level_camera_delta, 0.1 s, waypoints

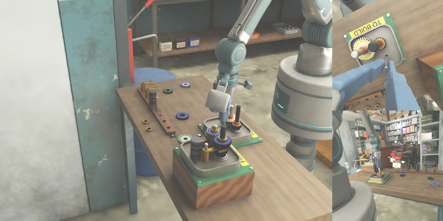R 206 665 1077, -1 100 -1, -33 -1 -94, 8. Base. Camera 1567, 0 51 86, 100 0 0

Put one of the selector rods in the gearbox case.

R502508500501501499492 B500500500
